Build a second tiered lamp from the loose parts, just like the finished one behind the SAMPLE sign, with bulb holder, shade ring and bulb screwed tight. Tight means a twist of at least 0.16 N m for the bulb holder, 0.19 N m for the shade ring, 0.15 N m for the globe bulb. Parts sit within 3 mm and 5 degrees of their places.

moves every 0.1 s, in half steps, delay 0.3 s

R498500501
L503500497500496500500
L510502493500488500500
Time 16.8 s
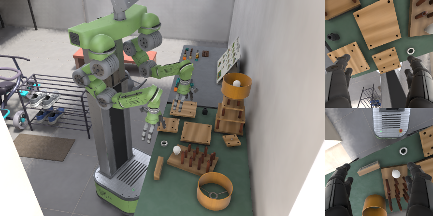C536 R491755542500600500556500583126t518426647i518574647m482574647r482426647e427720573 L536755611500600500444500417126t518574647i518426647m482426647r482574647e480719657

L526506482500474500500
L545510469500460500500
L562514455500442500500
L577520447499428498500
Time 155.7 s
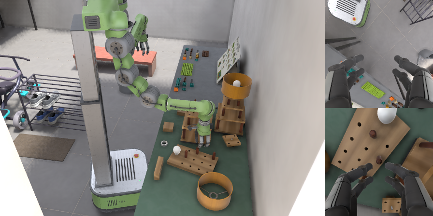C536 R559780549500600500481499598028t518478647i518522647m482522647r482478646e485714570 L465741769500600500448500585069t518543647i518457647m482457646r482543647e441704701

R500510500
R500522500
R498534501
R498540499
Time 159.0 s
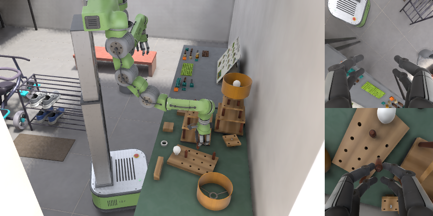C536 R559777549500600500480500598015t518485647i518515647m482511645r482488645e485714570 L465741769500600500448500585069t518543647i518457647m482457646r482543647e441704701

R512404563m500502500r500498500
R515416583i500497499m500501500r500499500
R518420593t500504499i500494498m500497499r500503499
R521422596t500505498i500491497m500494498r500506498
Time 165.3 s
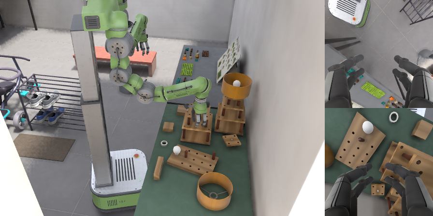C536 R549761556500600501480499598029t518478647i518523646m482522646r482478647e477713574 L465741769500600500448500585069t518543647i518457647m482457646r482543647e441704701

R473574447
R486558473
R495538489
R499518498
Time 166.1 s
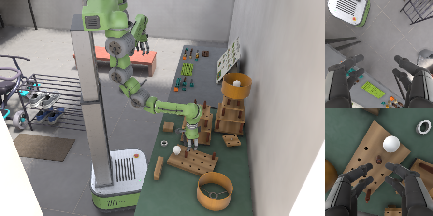C536 R542781542500600501480499598029t518478647i518523646m482522646r482478647e471719571 L465741769500600500448500585069t518543647i518457647m482457646r482543647e441704701

R498522499
R498536501
R498542501
R498536501
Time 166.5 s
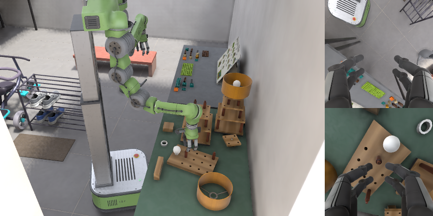C536 R542783542500600500480500598029t518478647i518523646m482522646r482478647e471720571 L465741769500600500448500585069t518543647i518457647m482457646r482543647e441704701

R499522498
R499510498
R498504499
hold
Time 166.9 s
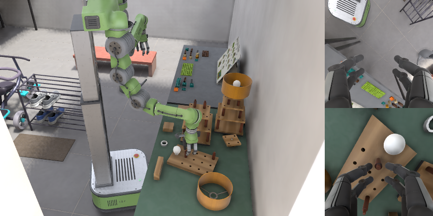C536 R542790542500600500480499598029t518478647i518523646m482522646r482478647e471721571 L465741769500600500448500585069t518543647i518457647m482457646r482543647e441704701

hold
Rt500503500i500498500m500498500r500503500
R498502501t500505500i500495500m500496500r500505500
Rt500505500m500496500r500506500
Rt500504500i500495500m500496500
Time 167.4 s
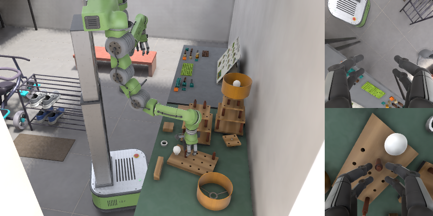C536 R542791542500600500480500598029t518478647i518523646m482522646r482478647e471721571 L465741769500600500448500585069t518543647i518457647m482457646r482543647e441704701

Rt500502499i500498499r500503499
Rt500506498i500493498m500493498r500508497
Rt500501500i500499500m500499500r500502500
Rt500504499i500494499m500496499r500505499
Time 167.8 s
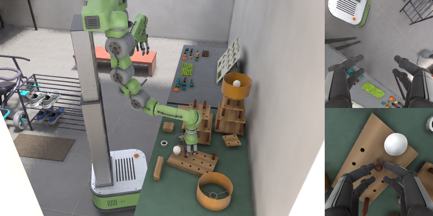C536 R542791542500600500480500598018t518484647i518517646m482517646r482484647e471721571 L465741769500600500448500585069t518543647i518457647m482457646r482543647e441704701

Rt500505498i500492497m500495498r500505498
R499498498i500492497m500495498r500505498
R499488498t500504499i500495499m500499500r500501500
R498478499t500503499i500496499m500502501r500498501
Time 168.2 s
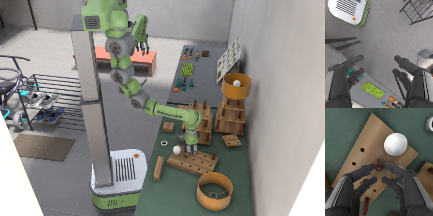C536 R542791542500600500480500598015t518485646i518516646m482513645r482489645e471721571 L465741769500600500448500585069t518543647i518457647m482457646r482543647e441704701

R498470499i500497499
R498466501t500502499i500497499m500503501r500497501
R501462504t500501500i500498499
R503458512500502500500m500503501r500497501
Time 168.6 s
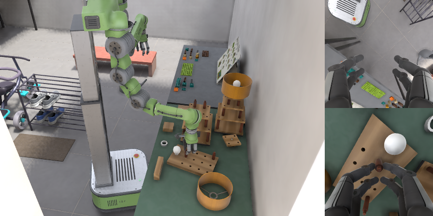C536 R541788542500600500480500598015t518485646i518516646m482511645r482491645e470720571 L465741769500600500448500585069t518543647i518457647m482457646r482543647e441704701

R509448531500504500500i500498500
R514434550500504500500i500499500
R520422571500506500500
R523416583501506502500
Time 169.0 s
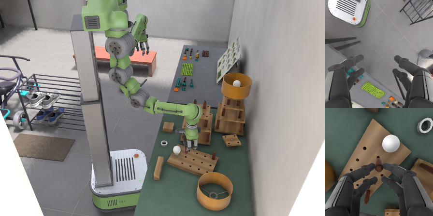C536 R542780544500600500481500598016t518485647i518516646m482514646r482488646e470719572 L465741769500600500448500585069t518543647i518457647m482457646r482543647e441704701

R524410587501506502500m500501500
R523406583502506501500t500501500
R521402581502508501500
R521404583502508501500
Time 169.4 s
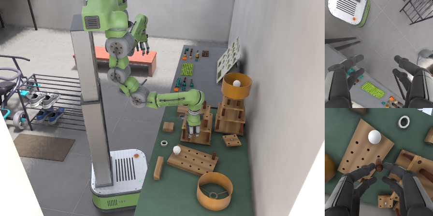C536 R547764559500600499485501599016t518485647i518517647m482515646r482488646e473716575 L465741769500600500448500585069t518543647i518457647m482457646r482543647e441704701

R520416586501506502500r500499500
R520428586500506500500
R516456572
R511484555502504501500
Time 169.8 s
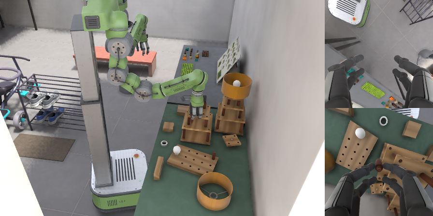C536 R551744576500600500491500600016t518485647i518517647m482515646r482487646e480707579 L465741769500600500448500585069t518543647i518457647m482457646r482543647e441704701

R504510530502502501500
R501520510
R498518499
hold
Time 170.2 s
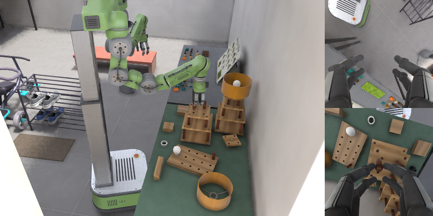C536 R555737590500600499494501600016t518485647i518517647m482515646r482487646e483703583 L465741770500600500448500585069t518543647i518457647m482457646r482543647e441704701

hold
hold
R498506499
R498512499
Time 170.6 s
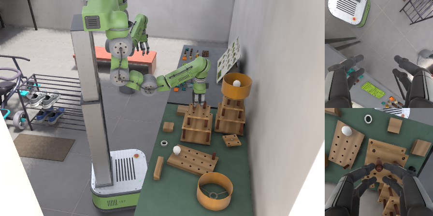C536 R555740591500600500494500600016t518485647i518517647m482515646r482487646e483705583 L465741769500600500448500585069t518543647i518457647m482457646r482543647e441704701

R499514498
R499512498e498504499
R498512499e498502499
R498510499e498500499
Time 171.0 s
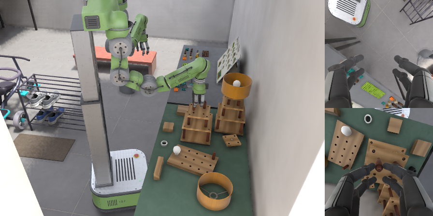C536 R555742591500600500494500600016t518485647i518517647m482515646r482487646e483706583 L465741769500600500448500585069t518543647i518457647m482457646r482543647e441704701

R498508499e498502499
R498508499e498500499
R498512499e498504499
R499512498e498506499
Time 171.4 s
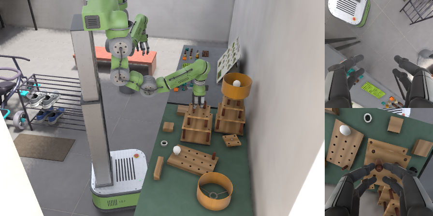C536 R555744591500600500493500600016t518485647i518517647m482515646r482487646e482706583 L465741769500600500448500585069t518543647i518457647m482457646r482543647e441704701

R499508498
hold
hold
hold
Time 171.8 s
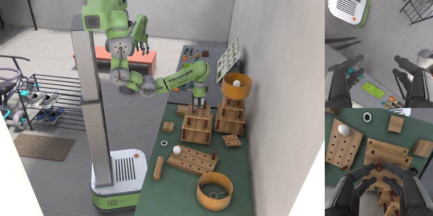C536 R555747591500600500493500600016t518485647i518517647m482515646r482487646e482707583 L465741769500600500448500585069t518543647i518457647m482457646r482543647e441704701

Ri500499500
Rt500501500i500499500
Rt500499500i500501500m500501500r500499500
Rt500498500i500502500m500502500r500498500
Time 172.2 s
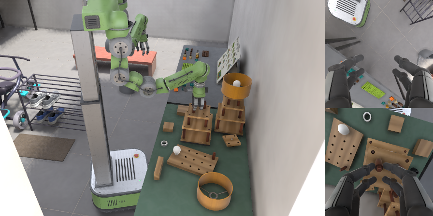C536 R555747591500600500493500600016t518485647i518517647m482515646r482487646e482707583 L465741769500600500448500585069t518543647i518457647m482457646r482543647e441704701

Rt500497500i500503500m500503500r500497500
Rt500495500i500504500m500504500r500496500
Rt500495500i500504500m500505501r500494501
Ri500502500
Rr500496500
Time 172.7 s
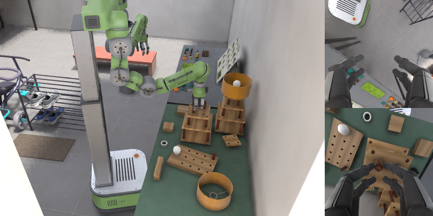C536 R555747591500600500493500600021t518482647i518519647m482518646r482484646e482707583 L465741769500600500448500585069t518543647i518457647m482457646r482543647e441704701

Rm500501500r500498500
hold
Rr500499500
hold
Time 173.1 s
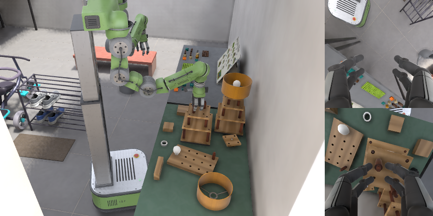C536 R555747591500600500494500600028t518478647i518522647m482522647r482478646e482707583 L465741769500600500448500585069t518543647i518457647m482457646r482543647e441704701

hold
R498492499
R498480499
R498468499
R499458498
R503458489500496500500
R511466472500490500500
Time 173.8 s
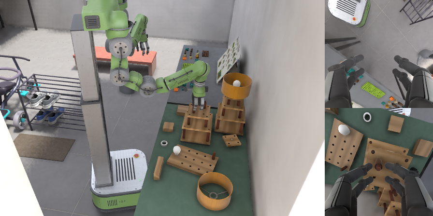C536 R555744591500600500493500600028t518478647i518522647m482522647r482478646e482705583 L465741769500600500448500585069t518543647i518457647m482457646r482543647e441704701

R523488448500480500500
R536512421500470500500
R543540403500460500500
R544562392500454500500
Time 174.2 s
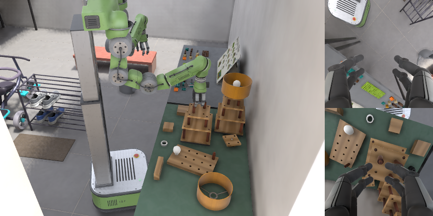C536 R556737587500600500489500599028t518478647i518522647m482522647r482478646e485700582 L465741770500600500448500585069t518543647i518457647m482457646r482543647e441704701

R544580392499450498500
R542590399499448498500
R542598407499448496500
R544602413499450496500
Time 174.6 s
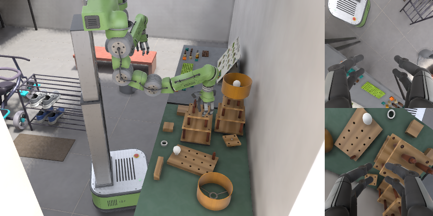C536 R565746568499600500460499592028t518478647i518522647m482522647r482478646e493702574 L465741769500600500448500585069t518543647i518457647m482457646r482543647e441704701

R541598424499454496500
R535588438499460496500
R523568458498470494500
R514546475498480494500
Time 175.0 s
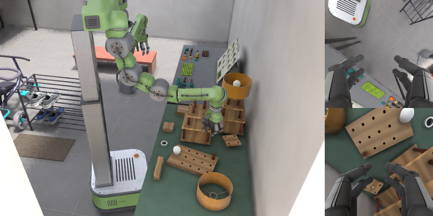C536 R575767549498600500430498572028t518478647i518522647m482522647r482478646e502702566 L465741769500600500448500585069t518543647i518457647m482457646r482543647e441704701

R506526490499488496500
hold
R498500501
hold
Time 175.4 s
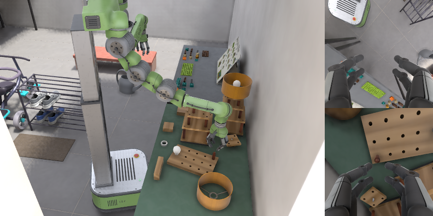C536 R580780541499600500417499556028t518478647i518522647m482522647r482478646e508699562 L465741769500600500448500585069t518543647i518457647m482457646r482543647e441704701

hold
hold
hold
R498498501
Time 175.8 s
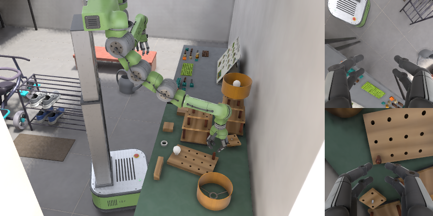C536 R580780541500600500417500556028t518478647i518522647m482522647r482478646e508699562 L465741769500600500448500585069t518543647i518457647m482457646r482543647e441704701

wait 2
R498510501
R498522499
R498534499
R498540499
R498536501
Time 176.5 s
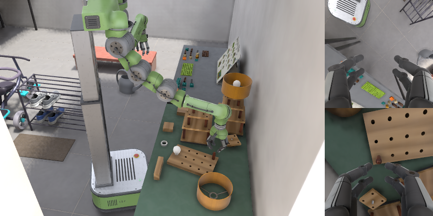C536 R580784541500600500417500556028t518478647i518522647m482522647r482478646e508699562 L465741769500600500448500585069t518543647i518457647m482457646r482543647e441704701

R498524501
R496510499
hold
hold
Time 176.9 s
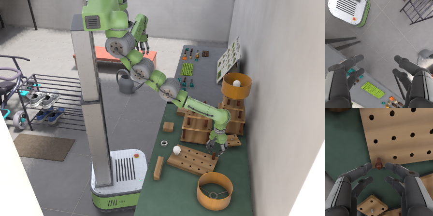C536 R580790541500600500417500556028t518478647i518522647m482522647r482478646e512697561 L465741769500600500448500585069t518543647i518457647m482457646r482543647e441704701

R498498501
Rt500504500i500496500m500497500r500502500
R500500500t500506500i500494500m500495500r500505500
Rt500506500i500494500m500495500
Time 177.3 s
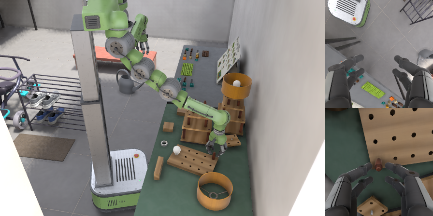C536 R579790541500600500417500556028t518478647i518522647m482522647r482478646e512697561 L465741769500600500448500585069t518543647i518457647m482457646r482543647e441704701

R498500501m500496500r500505500
Rt500504498i500495498m500496498r500503499
Rt500501499i500499499m500498500r500502500
hold
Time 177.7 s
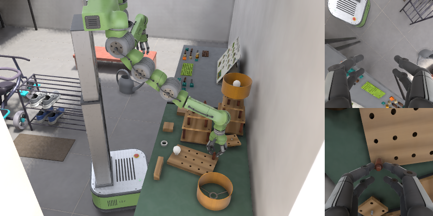C536 R580791541500600500417500556016t518484647i518516647m482517647r482483646e512696561 L465741769500600500448500585069t518543647i518457647m482457646r482543647e441704701

Ri500499500
hold
Ri500498500
R498496499
R498488499
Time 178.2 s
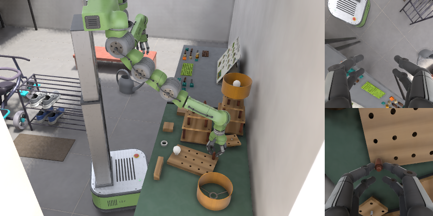C536 R580791541500600500417500556016t518484646i518516647m482515647r482485646e512696561 L465741769500600500448500585069t518543647i518457647m482457646r482543647e441704701

R498478499i500497499
R498468501t500501500
R496464501
R495462504500502500500
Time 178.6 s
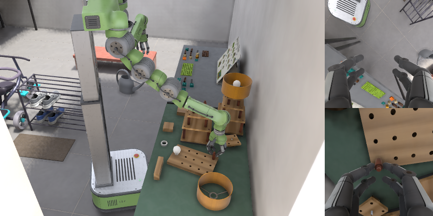C536 R580790541500600500417500556016t518484647i518516647m482515647r482485646e511697561 L465741769500600500448500585069t518543647i518457647m482457646r482543647e441704701

R494458508500508500500t500502500
R488446524500518500500
R483432542501528502500
R476420561501540502500t500502499
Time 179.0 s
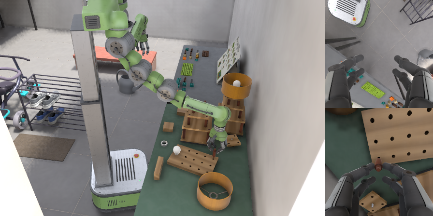C536 R579781541500600500418501558016t518484647i518516647m482515647r482485646e507700563 L465741769500600500448500585069t518543647i518457647m482457646r482543647e441704701

R473410574501548502500
R475404582501550502500
R484400582502550501500
R488404584502550501500t500502499i500497499
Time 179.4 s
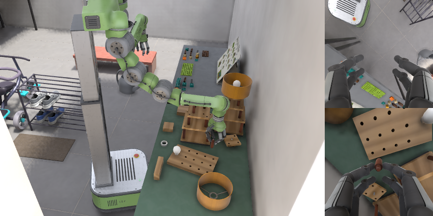C536 R576768551501600499433501574015t518484647i518516647m482515647r482485646e499704569 L465741769500600500448500585069t518543647i518457647m482457646r482543647e441704701

R488412589501550504500
R487422593501548504500
R488434589501544502500
R488458574502534501500e504480528
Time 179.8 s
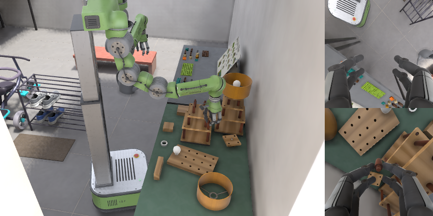C536 R572748568501600500463501593015t518485647i518516647m482515647r482485646e496701576 L465741769500600500448500585069t518543647i518457647m482457646r482543647e441704701

R489484557502524501500e500484521 Le500500500
R494508531501512502500
R497522511
R498520501
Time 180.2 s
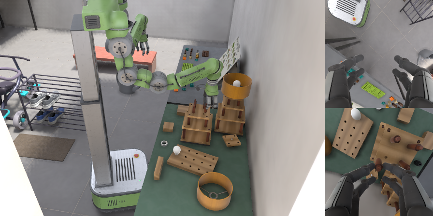C536 R570737586501600500492500600015t518485647i518516647m482515647r482485646e496697582 L465741770500600500448500585069t518543647i518457647m482457646r482543647e441704701

hold
hold
hold
hold
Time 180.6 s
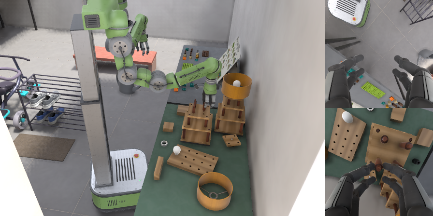C536 R570740588500600500494500600015t518485647i518516647m482515647r482485646e496699583 L465741769500600500448500585069t518543647i518457647m482457646r482543647e441704701

Rt500503499
hold
R499506498i500496499
R499512498
R498514499
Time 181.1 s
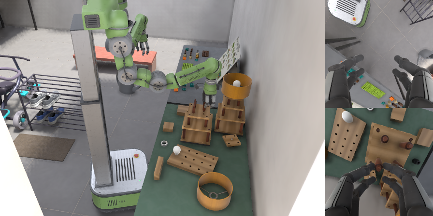C536 R570740588500600500494500600015t518485647i518516647m482515647r482485646e496699583 L465741769500600500448500585069t518543647i518457647m482457646r482543647e441704701

R498512499
R498510499
R498510499
R498508499
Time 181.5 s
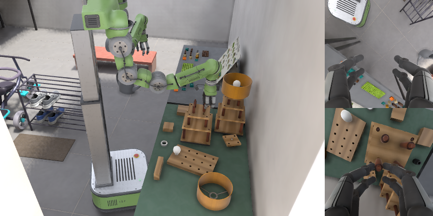C536 R570742588500600500494500600015t518485647i518515647m482515647r482485646e495700583 L465741769500600500448500585069t518543647i518457647m482457646r482543647e441704701

R498508499
R499510498
R498514499i500496498
R498510499
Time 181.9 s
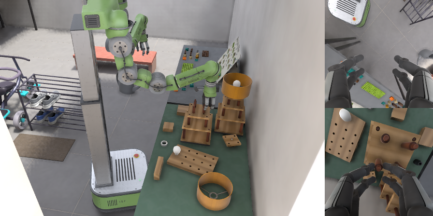C536 R570744588500600500493500600015t518485647i518515647m482515647r482485646e495701583 L465741769500600500448500585069t518543647i518457647m482457646r482543647e441704701

hold
hold
Ri500496499
Rt500502500
